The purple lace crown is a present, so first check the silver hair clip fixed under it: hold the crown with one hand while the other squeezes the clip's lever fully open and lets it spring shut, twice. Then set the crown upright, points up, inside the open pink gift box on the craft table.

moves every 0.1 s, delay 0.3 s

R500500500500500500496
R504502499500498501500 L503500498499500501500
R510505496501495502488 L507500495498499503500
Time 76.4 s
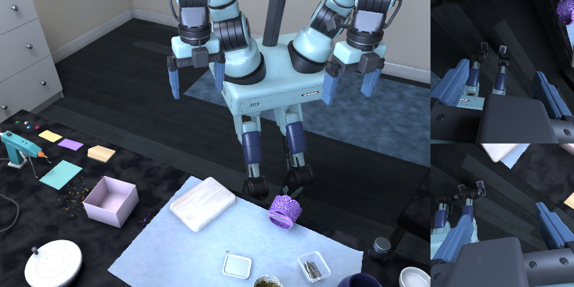C542 R488616426500600500404500471094e489540499 L574617419500600500404500471094e602551489

R522512492501490504500 L514501490495499506500
R534519487501485506481 L520501486493498509500
R545525483500482509500 L523501483491498510500
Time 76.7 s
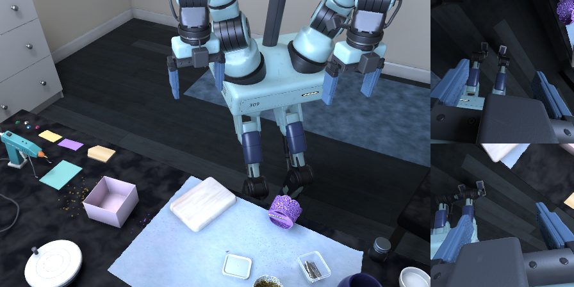C542 R489616426499600500405499470094e489540498 L575617419500600500404499471094e602550489

R552529481498481511493 L523501482491498511500
R555532480495481512500 L521501482491499510500
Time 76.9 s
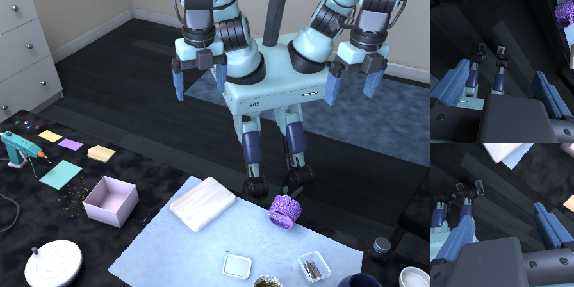C542 R492618425497600501406498465075e489540495 L577617417496600497405495470094e605550490

R555533479492482513495 L520501482492499510497
R554533479490483513500 L518501483492499510500
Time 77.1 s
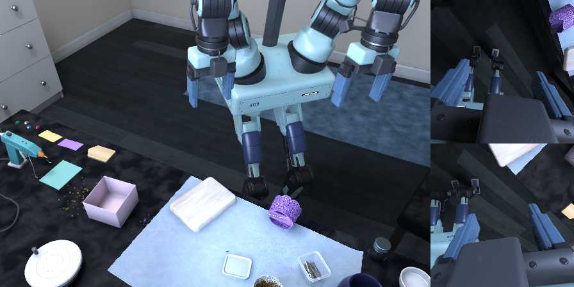C542 R500623422492600501411493455068e490541489 L581617414490599492406488469094e608550491

R553532479489484514495 L516500484493498509500
R549531479488485515500 L514500486493498509500
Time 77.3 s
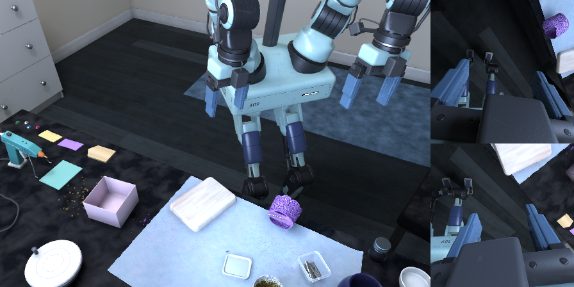C542 R509628418485599497417486446063e491543483 L584617411484598487407481469092e611550491

R546530480487485515495 L513500487494499508500
R542529480487486515500 L512500487494499508500
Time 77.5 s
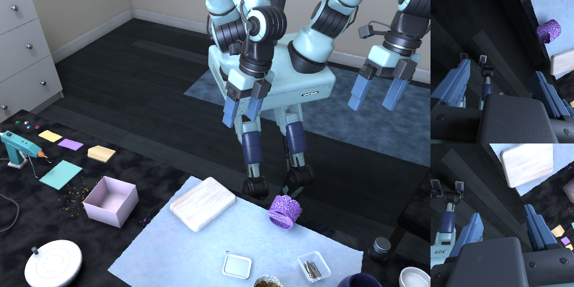C542 R517633414478597490424476439058e494545475 L587617409479596483408474470091e614551492

R539527481486487516496 L510500488494499507500
R535525482486488516500 L509500488494499507500
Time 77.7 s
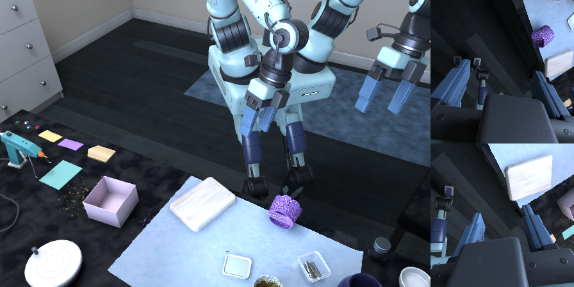C542 R525639411470594482432466435053e499549468 L589617406474594479410469470091e616551492

R531523483485488517496 L509500489495499506500
R528521483486488517500 L508500489495499506500
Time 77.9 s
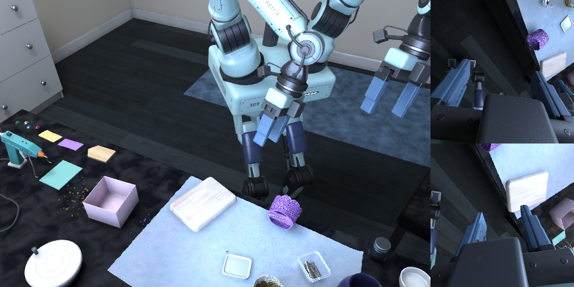C542 R532643408464589473441456433049e504552461 L591617404470592476412464470091e617552492

R525520484486489517496 L507500490495499506497
R522518485486489517500 L506500490495499506497
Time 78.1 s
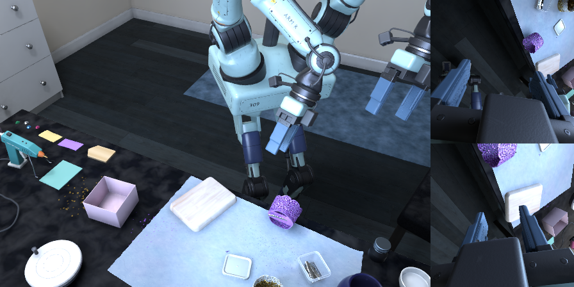C542 R538647405458583463450445433045e511556455 L592617402467590473413459471091e619552492

R518517486485490518497 L506500491496499505500
R515515487485490518500 L506500491496499505500
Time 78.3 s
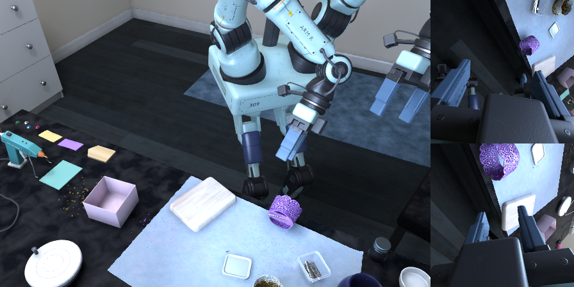C542 R542651402453575454460435435041e518561451 L594617400464588470415456472091e620553491

R513514487486491518496 L505499491496499505500
R510513488486491518500 L505500491496499505500
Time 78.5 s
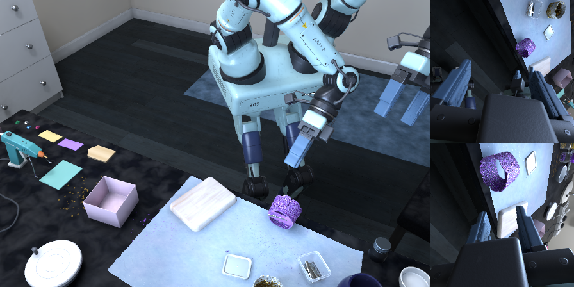C542 R545654399449567446471427438038e525565448 L595617399461586468416452473088e621554491

R508512489486491519497 L504499492496500505500
R505511490486492519500 L504500492496500505500
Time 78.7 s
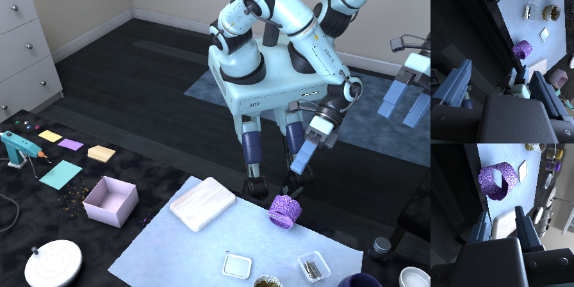C542 R548656397446556438482420443034e532570446 L596617397459585466418449473088e622554491

R503509491487492519500 L504499493497500505500
R501507492488493516500 L503500494497499504500
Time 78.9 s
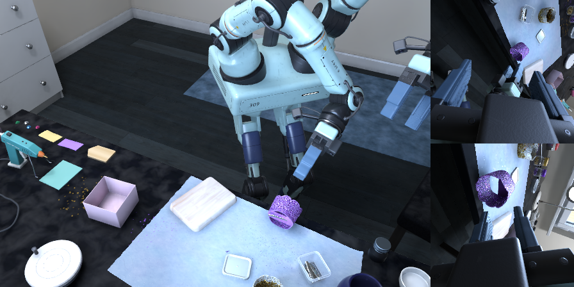C542 R550659395443546431494414449031e538575445 L596617396457583464420446474088e623555491

R500505494491495512500 L502500495498499503500
R500503497494497508500
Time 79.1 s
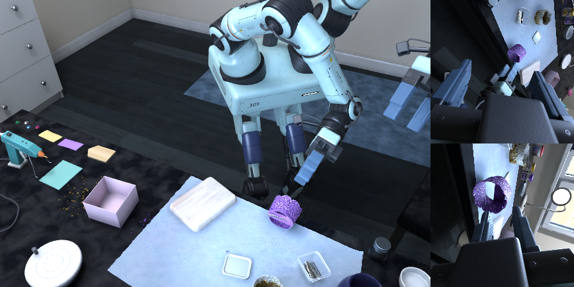C542 R550660393442534426505411455031e543580444 L597617395454580462421444475088e624556490

L500500498499500501500
hold
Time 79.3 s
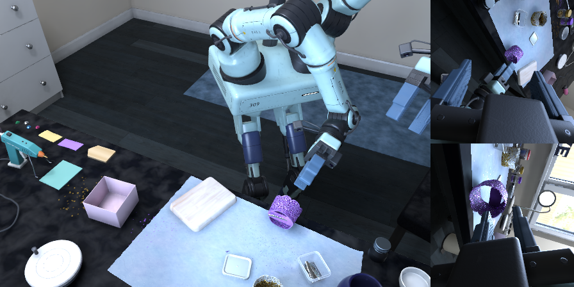C542 R551662392443523421516409462031e547584444 L598617393453579461423441476088e625556490

L500500500
hold
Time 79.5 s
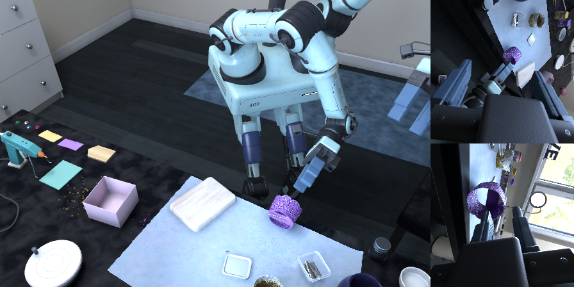C542 R550662391443518420520409465031e548586444 L598617393452578460423441476088e625556490

hold
R496501494500500500497
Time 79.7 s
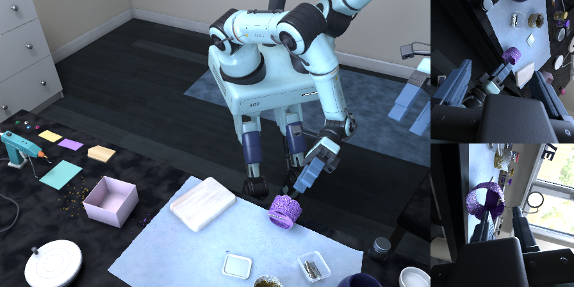C542 R550662391443517420521409465031e548586444 L598617393452578460423440476088e625557490

R491502488
R485504479500499500497
R482505475
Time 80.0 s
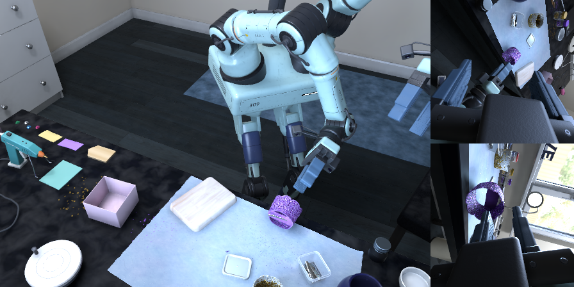C542 R550662391443517420521409465030e548586444 L598617393452578460423440476088e625556490

R481505474500499500497e485505490
R484504477
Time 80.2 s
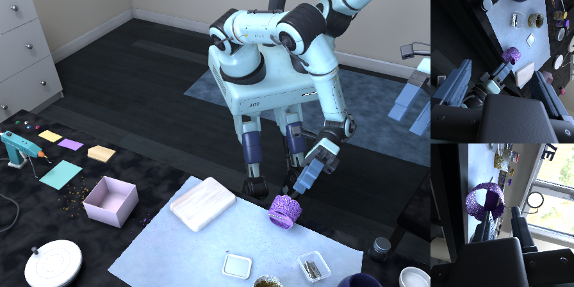C542 R549663389443517420521409465025e547586443 L598617393452578460423440476088e625556490

R487504482500500500497
R491503487
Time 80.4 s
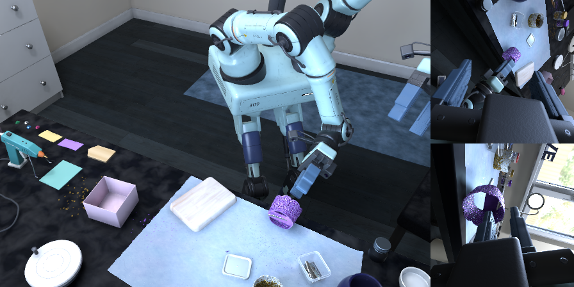C542 R546663385444517419522409466022e545587442 L598617393452578460423440476088e625556490

R495502492500500500497
hold
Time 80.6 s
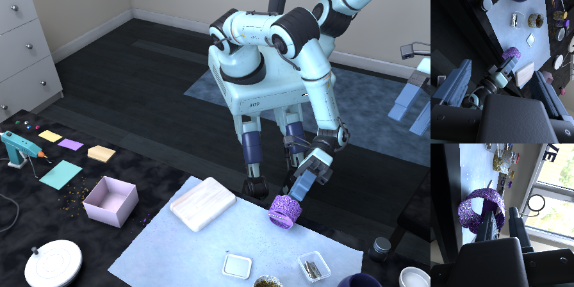C542 R543664381444517419521409466019e543588440 L598617393452578460423440476088e625556490

hold
R500500500500500500497
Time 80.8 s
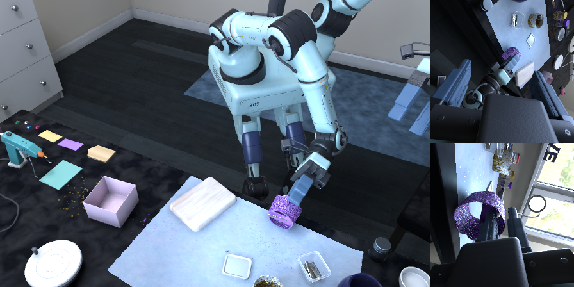C542 R542665379444517419522409466016e542588440 L598617393452578460423440476088e625556490

hold
R500500500500500500497
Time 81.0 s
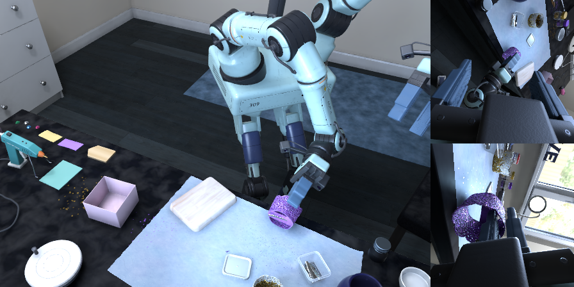C542 R541665379444517419521409466016e542588440 L598617393452578460423440476088e625556490

hold
R500500500500500500497
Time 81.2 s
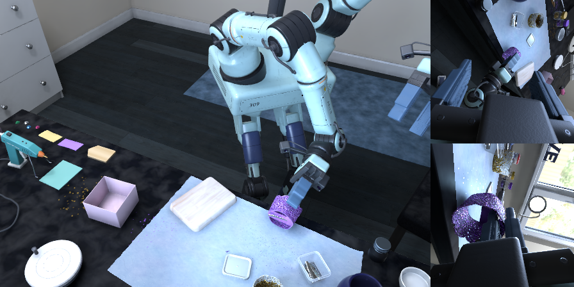C542 R541665379444517419521409466013e542588440 L598617393452578460423440476088e625556490

hold
hold
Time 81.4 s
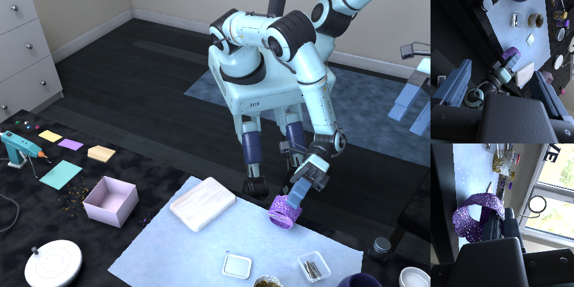C542 R541665379444517419521409466010e542588440 L598617393452578460423440476088e625556490

hold
R499493500500501499500 L502499495499500502500
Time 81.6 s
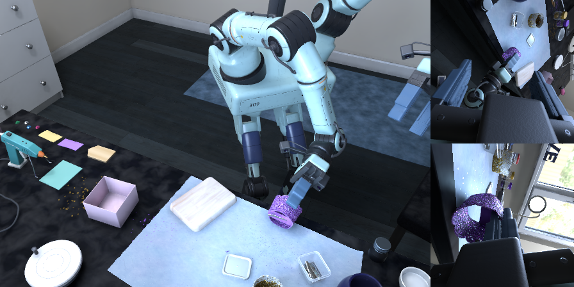C542 R541665379444517419521409466005e542588440 L598617393452578460423440476088e625556490

R499485499499502497500 L504499489497499505497
R498477498499505492500 L506499482496499508500
R497474498499508488500 L506499478495498510500
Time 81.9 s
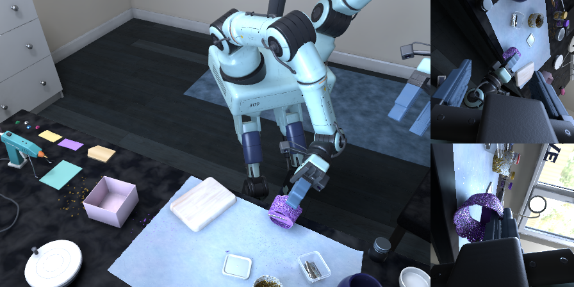C542 R541665379444517419521409466005e542588440 L598617393452578460423440476088e625557490

R496472496499511484500 L503499478494499511500
R495473496499513482500 L500500478494499511500
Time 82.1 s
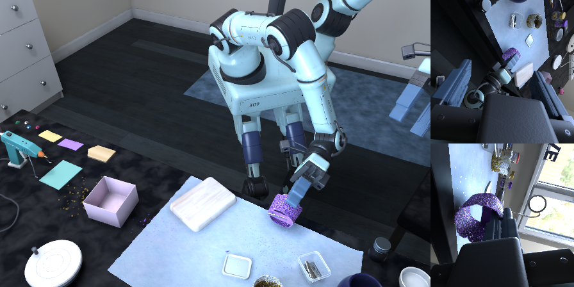C542 R541662379443518420519408466005e541585440 L598617391450576458425438477085e626558488

R494474495499514480497 L497500479494499511500
R494475494499514480500 L495500480494498511500
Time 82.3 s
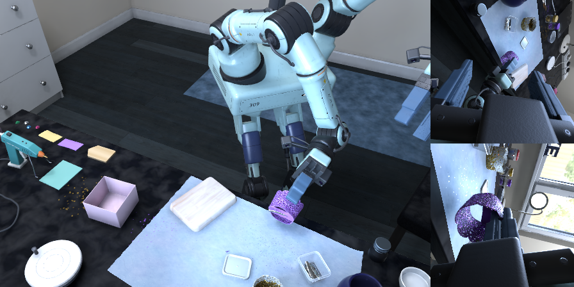C542 R541658378441521422511407466005e538581441 L599617387446572456429433478085e628561486

R494475493499514479500 L492501481494498511500
R493474492499514480508 L491501481494498511497
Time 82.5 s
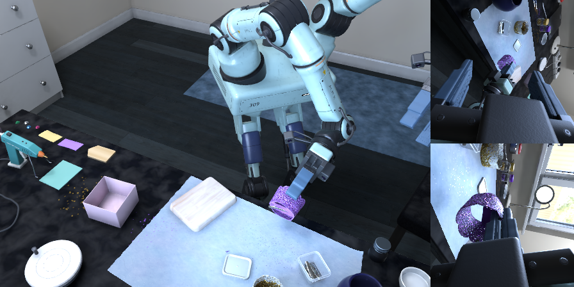C542 R540653378438527427499406466005e535577442 L599617384441566454434428480085e629564484

R493474491499514479500 L488501481493499511500
R493474490499514480508 L486501482494499512500
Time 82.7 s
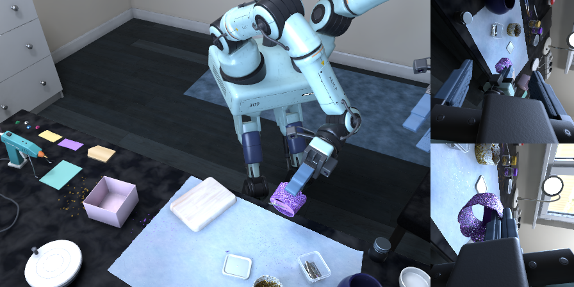C542 R539649377435534432485407467004e532574443 L598617381438561451439423482085e630566482

R494475490499514480500 L483501482493499513500
R493475490499514480500 L481501483493499513500
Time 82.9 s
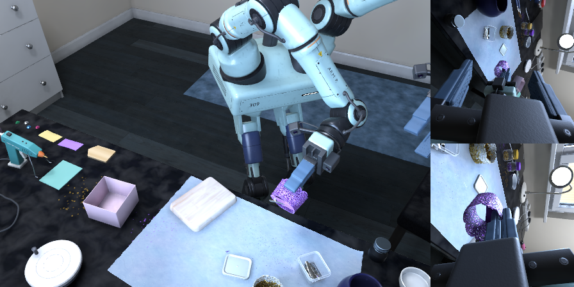C542 R537645375434541437472409470003e528571445 L597617378435556449444419484082e632569480

R493475489498514480500 L479502484493499513500
R493474488498514480500 L477502484493499513500
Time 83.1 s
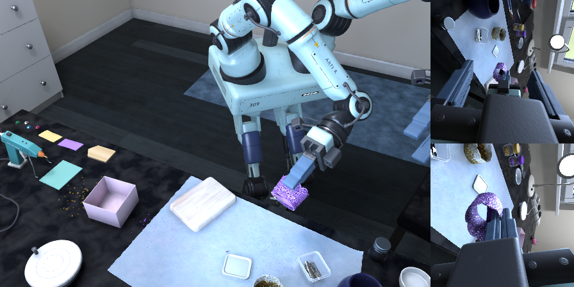C542 R536641374435548442459413473004e526569446 L594617375431549446449415486082e633572479

R493475488499514480500 L474502485493499514500
R493475488499514479500 L472502486493499514497
